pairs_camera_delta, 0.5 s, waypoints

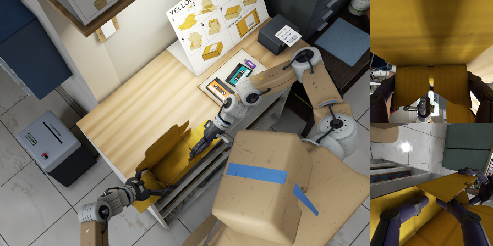R 37 111 1392, -56 71 42, -48 13 -86, 11, tips 0 -13 146, 0 15 147. L -89 192 1374, 61 -26 75, -69 -64 33, 99, tips 0 58 147, 0 -57 149. Base. Camera 1347, -6 -41 -91

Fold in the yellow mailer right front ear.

R: position x=+30 y=-37 z=+15 grip=+1 thumb thumb_x=+0 thumb_y=+0 thumb_z=+0 index index_x=+0 index_y=+1 index_z=+1 | L: position x=-1 y=+0 z=+0 rotation rx=-0.3 ry=-0.1 rz=-0.1 grip=-14 thumb thumb_x=+0 thumb_y=-19 thumb_z=+1 index index_x=+0 index_y=+31 index_z=-1 | base forward=+0 left=+0 turn_left=+0.0
